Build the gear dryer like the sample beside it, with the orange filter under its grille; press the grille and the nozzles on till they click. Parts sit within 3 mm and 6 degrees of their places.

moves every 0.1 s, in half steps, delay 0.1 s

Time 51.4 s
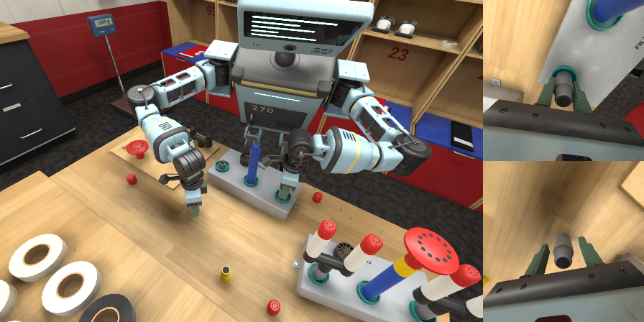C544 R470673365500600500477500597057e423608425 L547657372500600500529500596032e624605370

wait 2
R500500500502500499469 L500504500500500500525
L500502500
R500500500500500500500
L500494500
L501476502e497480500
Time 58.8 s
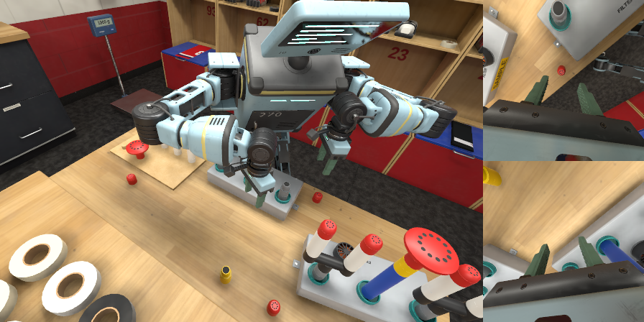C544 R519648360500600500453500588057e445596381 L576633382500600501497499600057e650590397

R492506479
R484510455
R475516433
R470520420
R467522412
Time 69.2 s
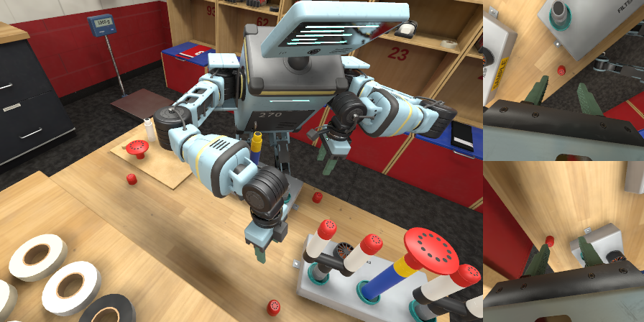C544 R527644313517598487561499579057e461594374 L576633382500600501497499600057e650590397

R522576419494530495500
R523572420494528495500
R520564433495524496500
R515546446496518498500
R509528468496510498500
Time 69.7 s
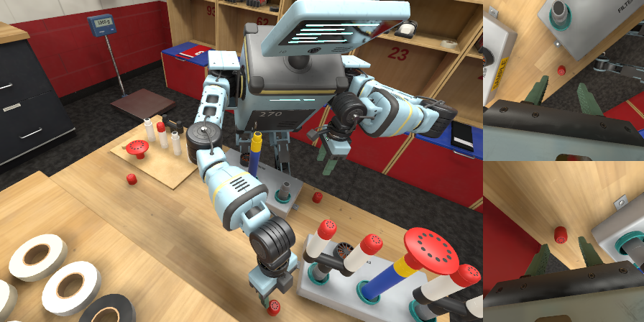C544 R532662293517596480578499562057e481603370 L576633382500600501497499600057e650589397

R506512485497506500500
R501504494
hold
hold
hold
R502518499497500500500
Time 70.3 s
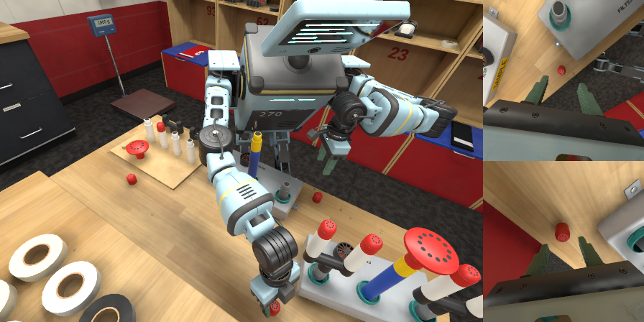C544 R533665290517596478581500559057e488605370 L576633382500600501497499600057e651589397

R503536500
R501546502
R502546499
R502534499
R501520502
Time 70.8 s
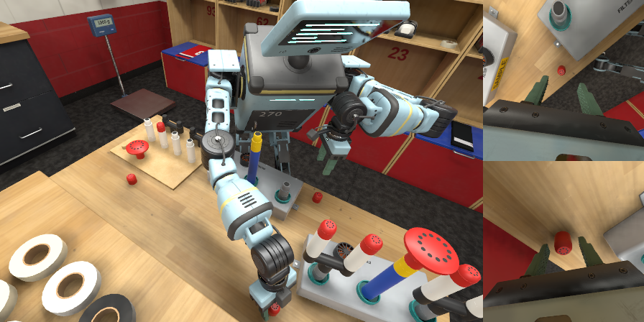C544 R534675289517596477581500559057e490610371 L576633382500600501497499600057e651589397

R500508500
hold
hold
R500500500500498500460
R500500500500498500460
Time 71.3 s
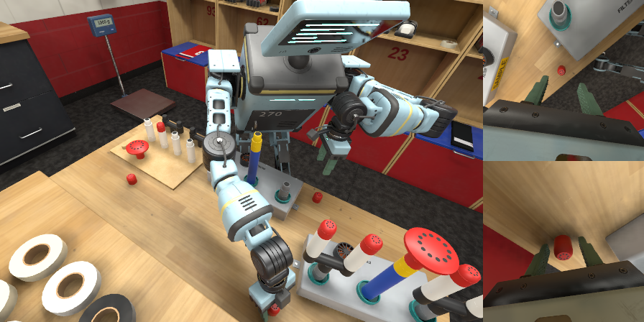C544 R534676290517596477581500559057e491611371 L576633382500600501497499600057e651589397

R500500500500500500460
R500500500500502500463
hold
hold
R498496501500498500500 L499500506
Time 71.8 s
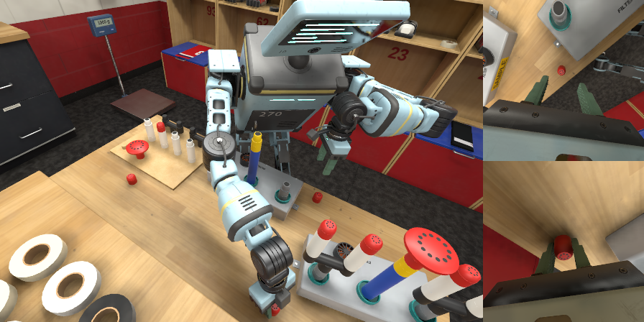C544 R534676290517596477581500559032e491611371 L576633382500600501497499600057e651589397

R499474506500494500500 L496502528
R498452514500490500500 L494502552
R493444535500484500500 L493500558
R490448557502480499500 L494498552
R491454564502480499500 L494498542
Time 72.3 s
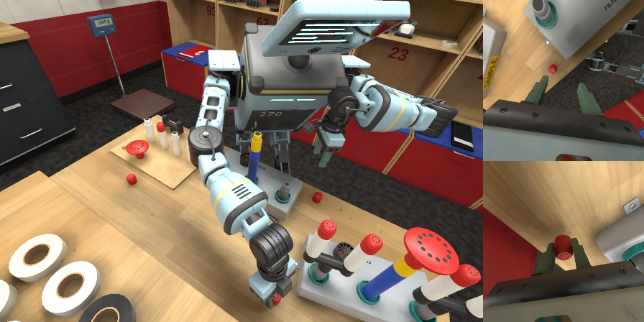C544 R533667295519596478575501566032e482607370 L575633393500600500497500600057e651589397

R494462562502482499500 L496500525
R497474550501486502500 L498500511
R499488528501492502500
R500496510502496499500
hold
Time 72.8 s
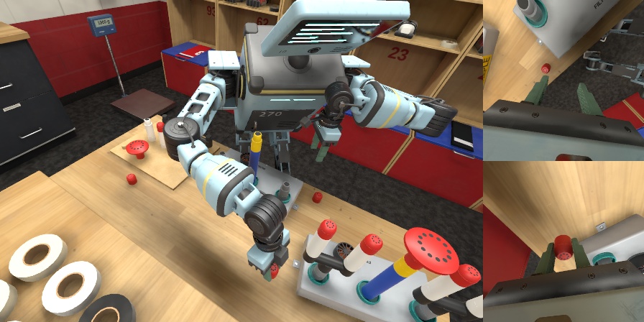C544 R531659307521596481566500575032e466602373 L574632398500600501497499600057e650589397

hold
hold
hold
B497499494
B491496482
B483494467
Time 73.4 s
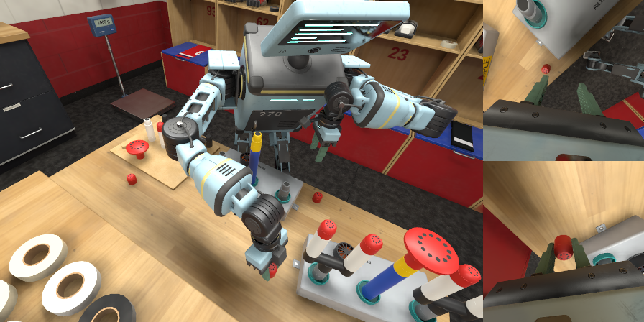C544 R529660308521596481567500575032e465603374 L573633398500600501498499600057e649589397

B476492455
B470490444
B466488436
B463487429
B461487426
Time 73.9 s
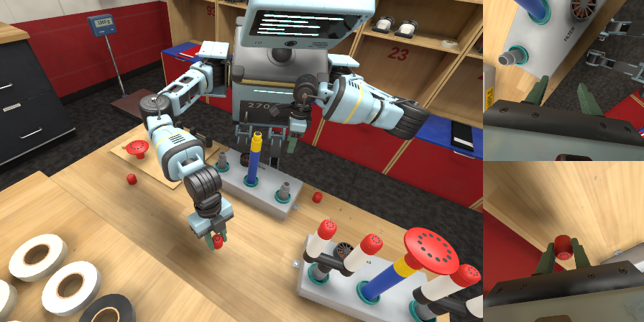C544 R488659330517596477580500560032e441603403 L549633409501600501518499598057e627589393

B460488426
B462488428
B465489433
B469490440
R502500499501500502500 B474491450
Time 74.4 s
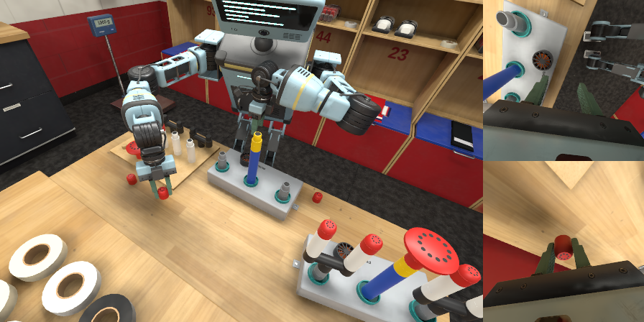C544 R442659371511596473593500537032e415603454 L521632431501600500544499590057e592589395

B480493462
B488495476
B495498490
hold
hold
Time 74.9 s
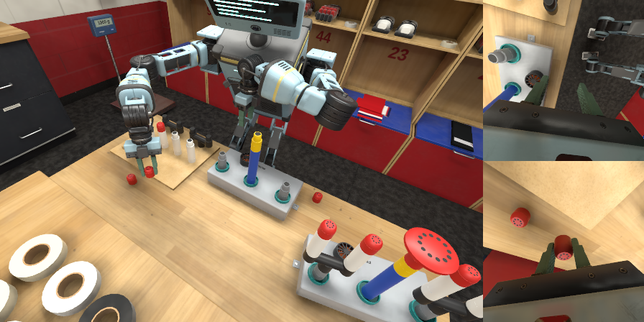C544 R428659389508596473596500527032e408602480 L513632441501600500553499585057e576589399

hold
R498500501
hold
hold
hold
R502488523500492500500
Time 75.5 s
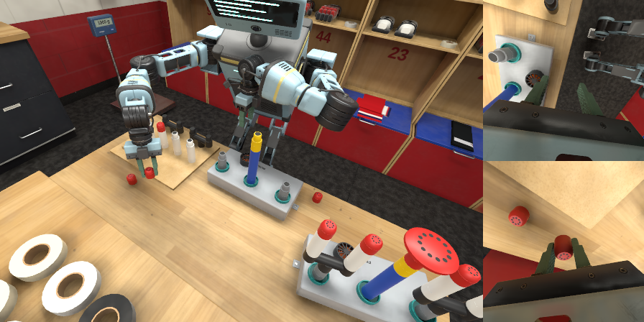C544 R428659388508596473596500527032e409602479 L513632441501600500552499585057e577589398

R504476549500484500500
R505464574500476500500
R505460591500472500500
R506456598502470499500
R507456600502468499500
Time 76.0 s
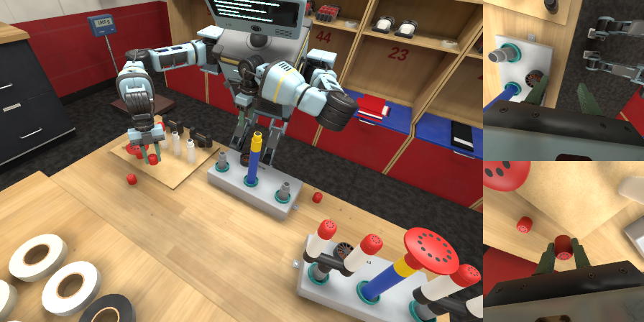C544 R429653403511596474591501542032e400600491 L513632441501600500552499585057e577589399

R510460600502468499500
R508464598502470499500
R508472584502474499500e479486563
R508478564502480499500e485484551
R506488538502488499500e493494528
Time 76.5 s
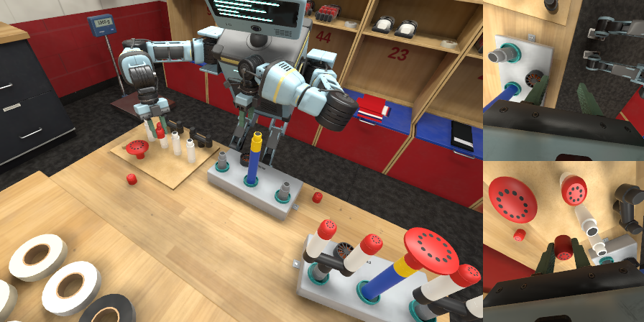C544 R431643429518596478576501565032e391596512 L513632441501600500552499585057e577589399

R502496516
R501500504500498500500
hold
hold
hold
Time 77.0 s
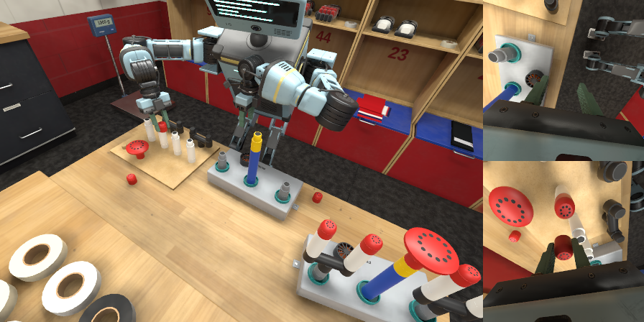C544 R432641434519596479572500569032e390596516 L513632441501600500552499585057e577589399

hold
R538506507
R568512514
R557516513
R525520507502500499500
R504530502
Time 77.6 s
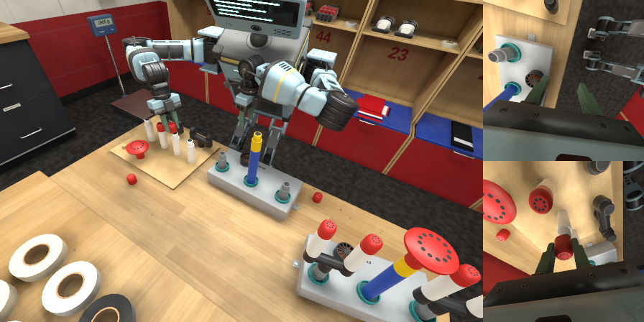C544 R442643436519596479572501569032e390596513 L513632441501600500552499585057e577589399

R500540500
R500542497
R502542499
R500532500
hold
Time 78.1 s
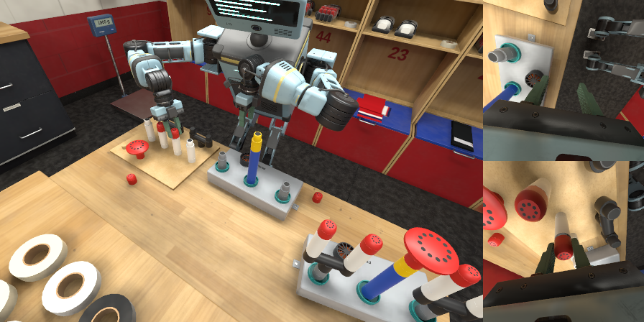C544 R442650436520596479572500569032e390599513 L513632441501600500552500585057e576588399

R498520501
R498508501e498494501
R498504501
hold
hold
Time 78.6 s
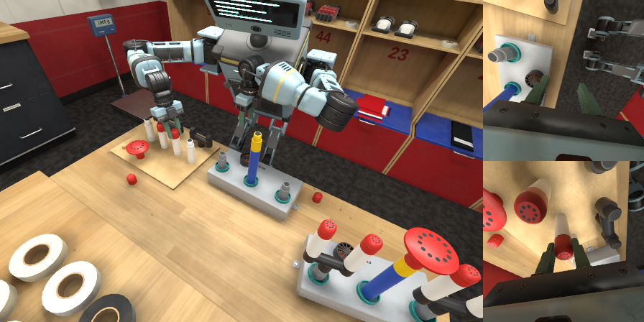C544 R442650436520596479572500569032e390599513 L513633441501600500552499585057e577589398

hold
R498512501
R498522501
R498530501
R498538501
hold
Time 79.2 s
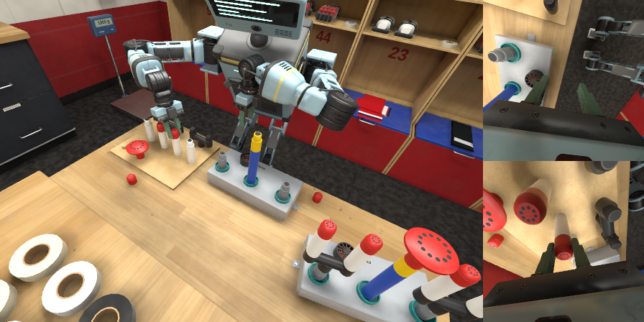C544 R442651436520596478572500569032e390599513 L513632441501600500552500585057e576589399

hold
R500520500
R500508500
R500506500
hold
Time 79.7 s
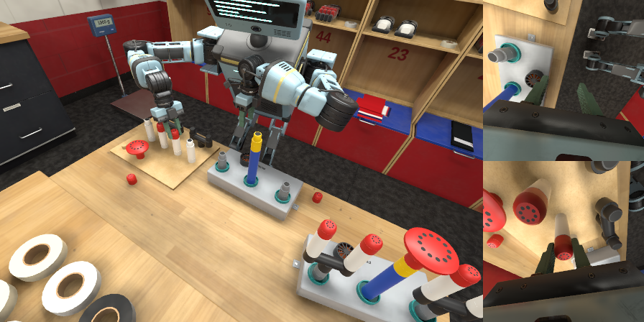C544 R442651436520596479572500569032e390599513 L513633441501600500552499585057e576589398

hold
R498504501501500502525 L480508503
R498502501 L456518508
L432526513
R500494500 L420532517
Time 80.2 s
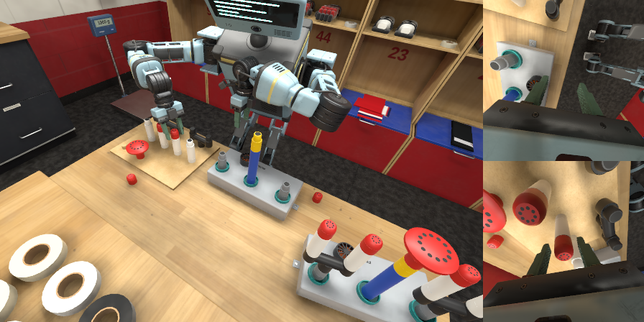C544 R442651436519596479572500569057e390599513 L507635442501600500552499585057e572590399

R500478500 L414536519
R498460501 L414538519
R493438508505492504500 L413538520e423514530
R484426512510486510500 L414538522501502502500e429510533
R467434522514482515500 L416536520e432516536
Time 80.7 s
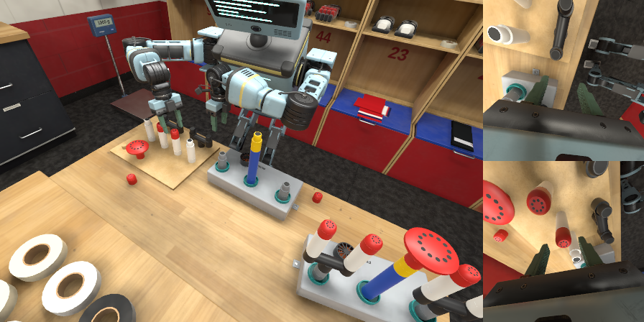C544 R441641437518597482570500572057e390596513 L484645447501600500553499585057e551594405

R449452535514480515500 L417536519e428520541
R432474546515480516500 L430530517
R425488550513480518500e493490538 L448520514498500501500
R437496542511482514500e493492535 L470512507
R451500531508486511500e495498526 L485506504
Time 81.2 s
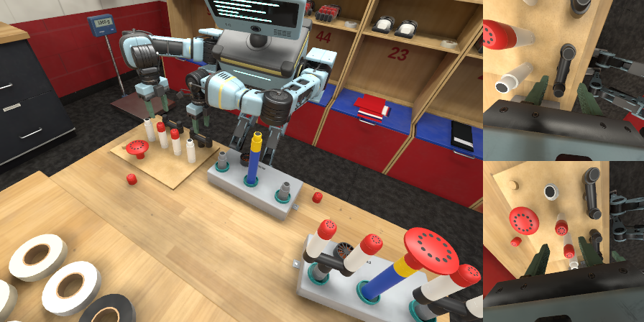C544 R425632448505600496556501583057e390590517 L466652451501600500553499585057e534598415

R469502518506492508500e498500514
R486502508 L499500498
hold
R498500501
hold
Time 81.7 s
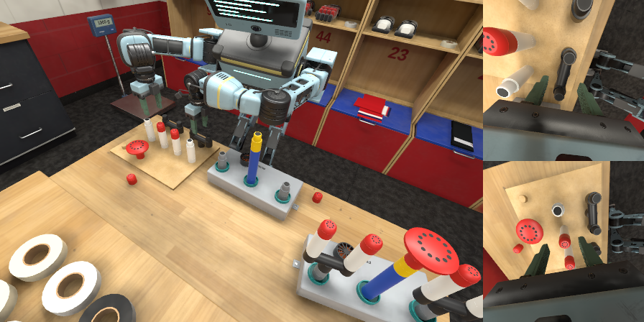C544 R419632451500600500551500586057e389590521 L465653451501600500553500585057e533598416

hold
L500534500
L501566502
L501584502
L500582500
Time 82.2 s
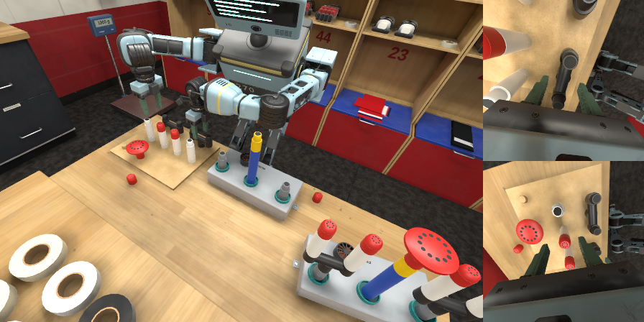C544 R419632451500600500551500586057e389590521 L465662452501600500553500585057e533602416

L500564500
L500538500
L500516500
hold
hold
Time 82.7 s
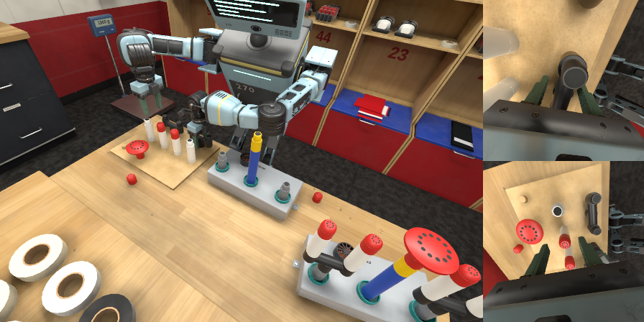C544 R419632451500600500551500586057e389590521 L465674452501600500553500585057e533610417

L500500500500500500469
hold
hold
hold
R502502503 L500496500
R505514516 L500476500e500482497
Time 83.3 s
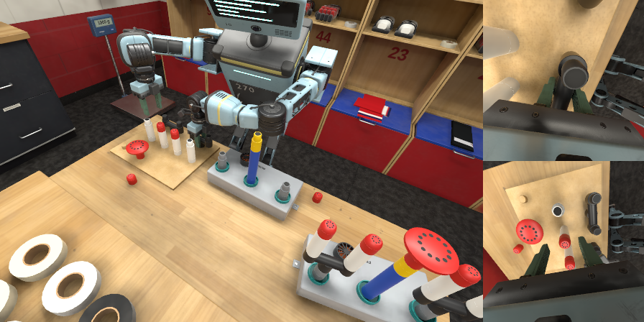C544 R419632451500600500551500586057e389590521 L465674452501600500553500585032e533610417

R508526534 L503456498500500500493e504470492
R513540555 L525450487e523470478
R520552567 L550452473500500500504e545474464
R527558567500502500500 L570450460e564470455
R533558561 L581450455
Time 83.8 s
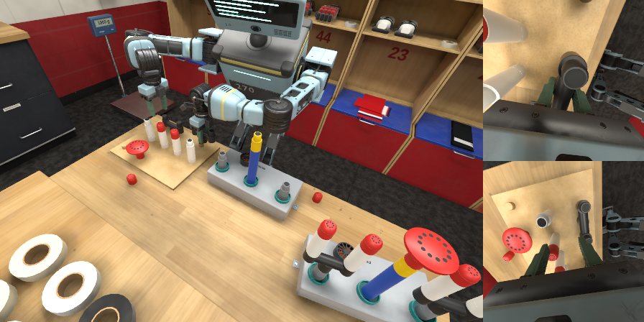C544 R422640462500600499551500586057e388593531 L470664449500600500553500585032e538604412

R530550547 L586450451
R523536535 L589454452
R516522521 L591456452
R507510510 L593458451e600474473
L593462451e604474480
